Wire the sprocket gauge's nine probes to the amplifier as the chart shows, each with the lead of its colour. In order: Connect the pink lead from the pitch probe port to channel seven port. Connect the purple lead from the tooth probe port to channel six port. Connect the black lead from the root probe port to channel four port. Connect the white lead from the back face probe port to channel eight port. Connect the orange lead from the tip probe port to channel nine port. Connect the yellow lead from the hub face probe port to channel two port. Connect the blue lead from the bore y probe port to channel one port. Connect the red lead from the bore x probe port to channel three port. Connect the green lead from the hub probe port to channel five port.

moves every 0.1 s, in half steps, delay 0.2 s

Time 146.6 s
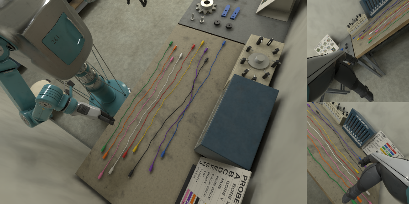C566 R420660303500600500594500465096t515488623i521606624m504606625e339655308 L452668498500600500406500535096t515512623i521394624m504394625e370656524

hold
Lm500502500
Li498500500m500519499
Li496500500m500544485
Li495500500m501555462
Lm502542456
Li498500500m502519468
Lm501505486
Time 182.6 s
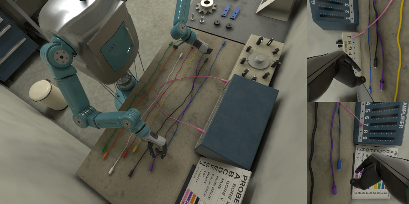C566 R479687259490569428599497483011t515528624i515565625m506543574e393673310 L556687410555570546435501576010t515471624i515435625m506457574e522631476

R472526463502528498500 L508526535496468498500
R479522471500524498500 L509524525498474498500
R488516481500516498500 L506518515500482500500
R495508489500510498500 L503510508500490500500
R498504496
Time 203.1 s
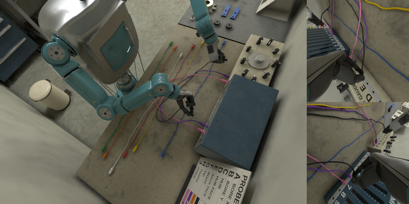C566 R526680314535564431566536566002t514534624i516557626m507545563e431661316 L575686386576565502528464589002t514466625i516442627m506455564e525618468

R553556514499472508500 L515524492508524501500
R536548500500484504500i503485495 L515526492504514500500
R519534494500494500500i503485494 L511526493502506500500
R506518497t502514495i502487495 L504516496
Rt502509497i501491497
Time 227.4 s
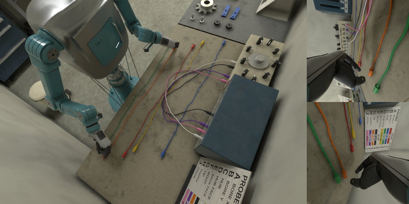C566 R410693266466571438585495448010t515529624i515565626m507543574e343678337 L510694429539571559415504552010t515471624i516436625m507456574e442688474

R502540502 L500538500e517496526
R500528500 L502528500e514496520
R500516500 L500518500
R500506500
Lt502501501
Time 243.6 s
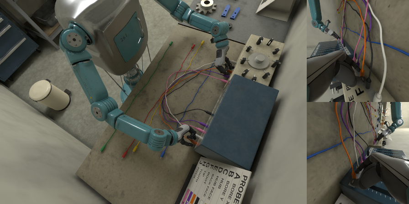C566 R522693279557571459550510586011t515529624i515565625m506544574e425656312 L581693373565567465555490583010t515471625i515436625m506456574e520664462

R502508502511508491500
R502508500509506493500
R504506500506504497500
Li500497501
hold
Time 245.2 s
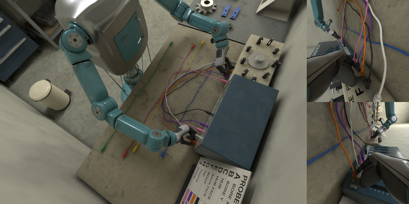C566 R523694279559571461555500584003t515532624i516556625m506544574e424659313 L581693373565567465555490583010t515471625i515436625m506456574e520664462

Ri506472485m500500497 L500504500502500500500
Rm500500497 Li499495501
Rm500500497 L500504498
Li499496500
Rm500500497
R504500496502496502500
R509500493501494506500m500500497
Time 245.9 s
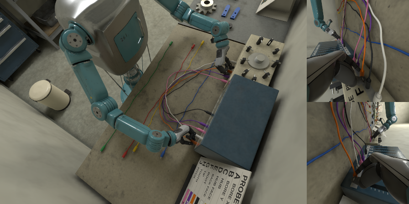C566 R523694279559571461555500584001t515534624i516556625m506544567e424659313 L581693373565567465555490583011t515471625i515435625m506456574e520664462

R511500493493496509500
R513500493481498512500
R513500493476500513500t502530487m500501498
R513500493474500513500
R511500493474500513500
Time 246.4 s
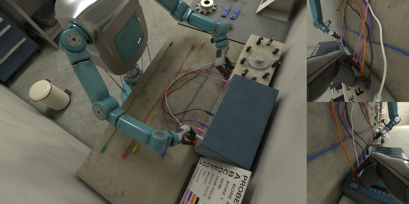C566 R523694279555573459552508585001t517534624i516556625m506544564e427656313 L581693373565567465555490583011t515471625i515435625m506456574e520664462

R511502493474502513500 Li500496501
R511502495474502513500
R511502495479500512500
R511502491498500500500
R511502489515502488500t500530487
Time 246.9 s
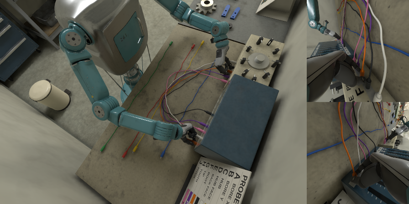C566 R523694279546569444549533581002t517534624i516555625m506545563e428655312 L581692373565567465555490583011t515471625i515435625m506456574e520664462

R511500489513502487500
R511500491505502494500
R511500491
Li500497501
R511500491500500498500t500523491i504478490
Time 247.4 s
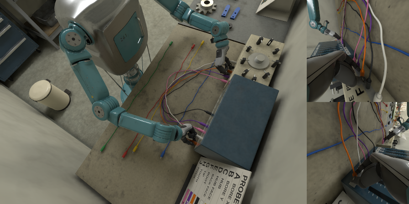C566 R523694278548571448550527582002t517534624i516555625m506545563e427655312 L581692373565567465555490583011t515471625i515435626m506456574e520664462

R507502495507500493500t499508498i501492498 L500502498
R502502498515502490500t500499500i500501500 Li500498500
R502502498519502488500t500499500 L500502498i499499500
R502502496517500488500t500501499i500499499
R502502498511500491500t500501500i499500500
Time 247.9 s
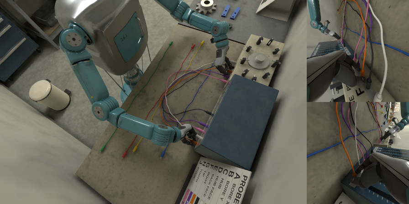C566 R523694279551572453551519584004t517531624i516556625m506545563e427655312 L581692373565567465555490583011t515471625i515435626m506456574e520664462

Rt500498500i499504500
Rt500496500i499508500m500499504
Rt499496500i499510500
Rt499499500i499511501m500499507 Li500499500
R502498504t499501500i498511501m500500503 L500498500
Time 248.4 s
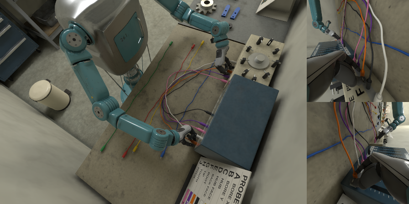C566 R523694278555572457552511585009t516528624i516559624m506544565e426656312 L581692372565567465555489583011t515471625i515435626m506456574e520664462

R495482511i498511501m500498505 L489482505
R482466518500502500500i498511501m500499504 L480466514500498500500i500498500
R466462518500516500500i499507501 L473462525498484500500i500500499e483520526
R454464513500530498500i500499501m500500502 L468468533496470500500i500501500
R447472510500536496500i501495500m500501502 L468476537496464500500i500501500
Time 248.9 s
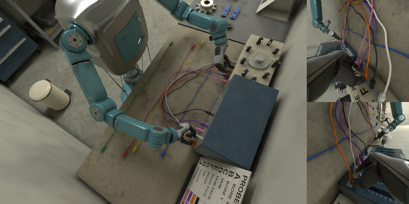C566 R520688281553572455556511582013t515529624i514571625m507543572e420657311 L577687376567567468551490585011t515471625i515434625m506456574e519666466

R443480508500536496500i501494500 L469484541496462500500
R443486506500538496500 L471490545496460502500
R443490504501538494500 L471492545496462502500
R441492504501538494500 L473494545496462500500
R439494501500538496500e453522523 L475496547496462500500
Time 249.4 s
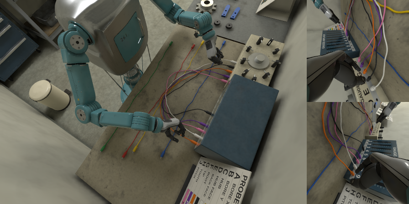C566 R505683282539570440579508561011t515529624i515566626m507544574e404660311 L570683386574567488522493597011t515471625i515435626m506456574e511673472

R440498499502536496500 L477500548496462500500
R442500500500536496500 L477502548496462500500e448528494
R442502498500538498500 L477502548496462500500
R442504498500538498500 L477502548498462502500
R442504496500538496500 L479504548498462502500e462514500
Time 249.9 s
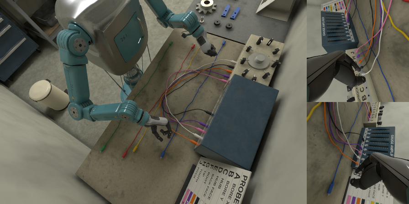C566 R487682282517570430596504527011t515529624i515565625m507544574e389666318 L562682402573567513484498599011t515471625i515435626m506456574e495683473

R440506495500538496500 L481508548498462500500e477508511
R440508493500538496500 L483510548496462500500e479508512
R443510492500538498500 L483512548496462500500e473508505
R445512490498538498500 L485512549496462500500e483504510
R445516490498538496500 L487514549498462500500e489502511
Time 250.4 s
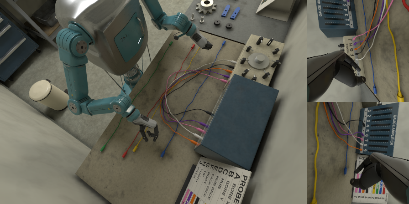C566 R471684280497570429600500496011t515529624i515565625m507544574e383671326 L557684415565568533454501589011t515471625i515435626m506456574e489685475

R447520488500538496500 L490520549498462500500e481504504
R449524484500536498500 L493524547496462502500e476506499
R454528481500536498500 L497528542496464502500e488502503
R462532480500532498500 L502530536498466500500e503498508
R478526483500524498500 L505524525498476500500e506498505
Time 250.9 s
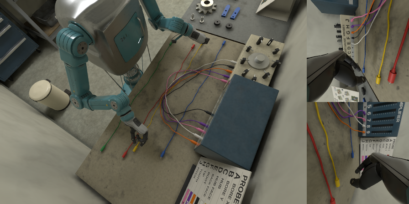C566 R456689277475570433592497462011t515529624i515565625m507544574e381677336 L554689428550570551426504567011t515471625i515435626m506456574e483686477

R489518489498516498500 L505516513498484500500
R497508494 L501508506
hold
R500500500
hold
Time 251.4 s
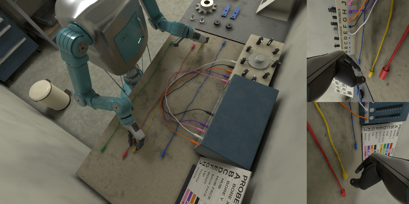C566 R451694274466571438585495448011t515529624i515565625m507544574e383680341 L554694434541571558416505553011t515471625i515435626m506456574e483686478

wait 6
R500516498 L500516502
R500532498 L500532504500502500500
R500540500502498500500 L500540502
R500538500 L500540502500502502500
R500528500 L500530500
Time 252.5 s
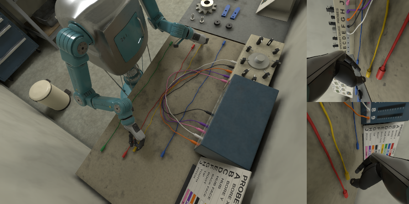C566 R451698274466571438585496448011t515529624i515565625m507544574e382680342 L554698434541571558416505554011t515471625i515435626m506456574e481687480

R500516500 L500518500500502500500
R500508500
Lt502500500
hold
Rt502501501i500497500 Lt503497500i500503500
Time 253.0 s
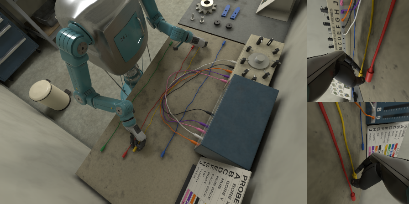C566 R451703274466571438586496448010t514529624i515565625m507544574e381681344 L554703434542571557417504555010t513471624i515435626m506456574e480687481

Rt502503501i500495500 Lt502495500i500505500
Rt502504500i500495500 Li500506500
Rt502506500i501494500 Lt502494500i501506500
Rt502506500i501494500 Lt502494500i501507500
Rt502506500i501494500 Li501508499
R498504500t502502499i501496499 Lt502498500i501505499
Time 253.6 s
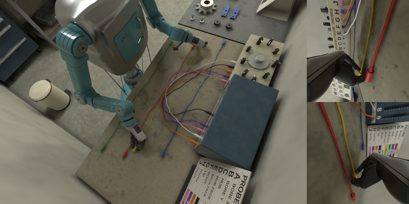C566 R451703274466571438586496448006t513531625i515561626m507544574e382681344 L554703434542571557417505555005t513467625i515439626m506456574e480687481

Rt502507498i501491497m500500499 L500506502t502493498i501510497m500500499
Rt503513495i503486494m500500497 Lt503487495i503515494m500500497
Rt503517494i503483493 Lt503483494i503519493
R498502500m500500497 L500504502m500500497
R498492500m500500497 L498494502t503484494i503519493m500500497
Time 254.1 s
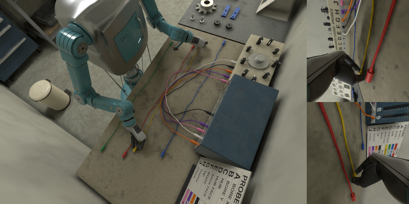C566 R451703274466571438586495449001t514535624i516558626m507544572e381681344 L554703434542571557417505555001t514465624i516441626m506456573e480687481

R500478500i503483494m500500497 L498480502m500500497
R500466500t502511497i502488496m500500497 L500466500t503486495i503516494m500500497
R500464500t501507498i501492497m500500497 L500464500t502490498i502511497m500500497
R500476500m500500497 L500476500t501491498i501509497m500500497
Ri501492498m500500497 Li501509497m500500497
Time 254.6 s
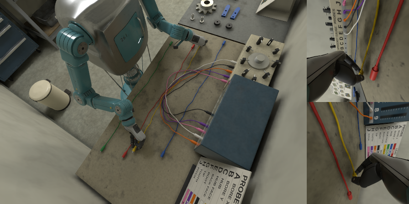C566 R451699274466571438586496448001t514535624i516558626m507544569e382680342 L554699434542571557417504555001t514465624i516442626m506456569e481687480

Rm500500497 Lm500500497
hold
R500496500 L500498500
R504480502500494504500 L500490498504506500500
R511460509497484506500 L502480498506516501500
